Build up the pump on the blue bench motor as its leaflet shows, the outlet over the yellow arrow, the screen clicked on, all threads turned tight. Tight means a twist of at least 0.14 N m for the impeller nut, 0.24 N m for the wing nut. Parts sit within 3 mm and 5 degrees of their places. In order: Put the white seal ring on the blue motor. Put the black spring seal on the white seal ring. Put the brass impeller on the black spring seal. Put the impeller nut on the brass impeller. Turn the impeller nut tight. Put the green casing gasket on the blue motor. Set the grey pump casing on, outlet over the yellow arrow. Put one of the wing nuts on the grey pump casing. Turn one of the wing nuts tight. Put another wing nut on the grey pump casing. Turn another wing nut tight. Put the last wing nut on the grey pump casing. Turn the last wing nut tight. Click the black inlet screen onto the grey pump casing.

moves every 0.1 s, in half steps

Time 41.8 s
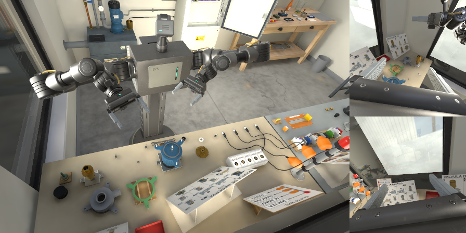C549 R476637359565518426424508435110e374644403 L525657413437529428426504567110e629619476

hold
R504516498501498503500 L500498500503496499500
R507540493505496508500 L501496498511490498500
R511566486508494510500 L499498497518482495500
R515584481510492514500 L497500493522476495500
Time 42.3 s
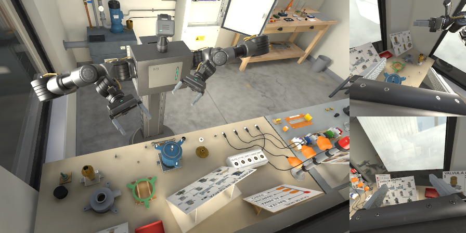C549 R479647357566524429426506433110e374647402 L525657413444537426420500560110e623611478

R517596480511492516500 L494504491525474494500
R520600480511490516500 L495508490525472494500
R522598481511490516500 L498514492526472493500
R522598481511490516500e510530488 L499514494526472493500
R522596481511492516500 L499514494525472494500
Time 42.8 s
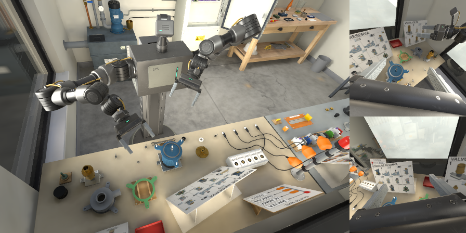C549 R484673351567541438431502428110e377656398 L524660411465557425408493538110e602591480

R520596480511492516500 L498514496525472494500e419454508
R519598481511490516500 L498512496527472495500
R518600483511490516500 L498512496528472494500
R513584487509492513500 L496514495526474493500
R508566491507494511500 L498514496525474494500
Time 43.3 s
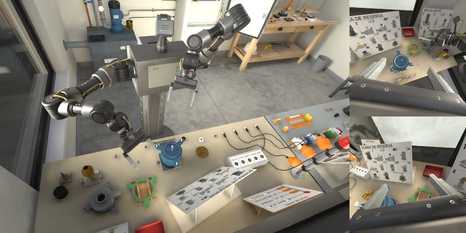C549 R488697347565555447437500423110e382665393 L523663409486575435401492513110e583582480

R505538496 L497514498525472494500
R503516499 L497512501525472494500
L496512500525474494500
L496512500525474494500
R500498500502500501500 L497512501522478495500
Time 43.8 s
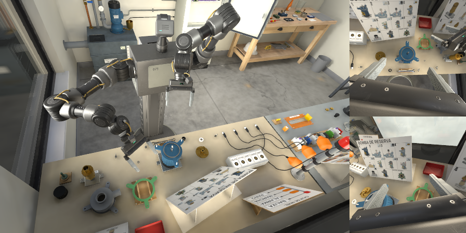C549 R489701346564557449437500422110e383667393 L522667409504588452401497487110e569581476

L499510502518482497500
L500506500511490498500
hold
hold
L502500501
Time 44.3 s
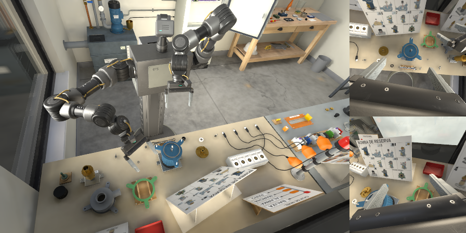C549 R489700346564558449437500422110e383666392 L522668409508591459402500481110e564582473

hold
hold
L503500499
hold
L502500501500498500500
hold
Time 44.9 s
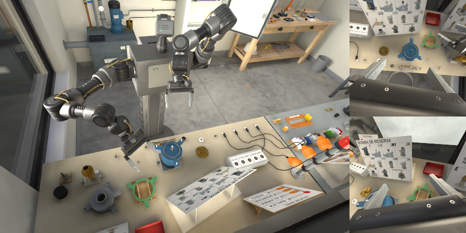C549 R489700346564558449437500422110e383666392 L522668409508591459402500480110e565582473

hold
R519512519500496500500 L511490476493508500500e510498504
R542524538499492502493 L525476449487516501500e526500504
R566534556501490503500 L540462426480522502500
R583534564502488504484e566510463 L549452415477526502500
